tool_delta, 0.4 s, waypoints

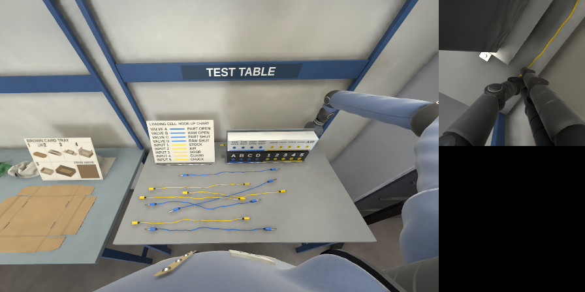R 602 790 730, -11 99 1, -53 -7 85, 0, tips 0 21 172, 15 28 192, -15 28 192. Base. Head -1 48. Camera 853, -1 75 66, 100 1 0

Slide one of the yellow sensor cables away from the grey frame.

R525513512505487503500t500520482i500489499m500489499 B499501502
